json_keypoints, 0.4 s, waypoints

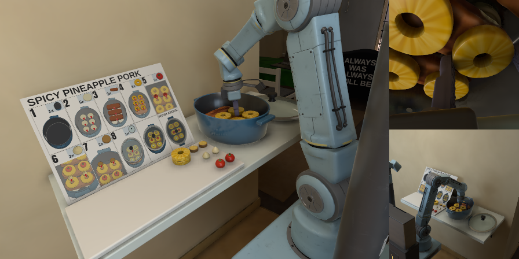R 446 -99 72, -7 -6 -100, 71 -70 0, 54. Camera -124 479 432, 73 -50 -46, -61 -79 -11
{"arm": {"points": [453.9, -91.9, 192.0, 419.3, -73.3, 72.6, 472.2, -125.6, 72.4]}}

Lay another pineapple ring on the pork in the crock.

{"arm": {"points": [453.1, -90.3, 197.9, 414.6, -67.7, 78.6, 475.1, -127.5, 78.1]}}
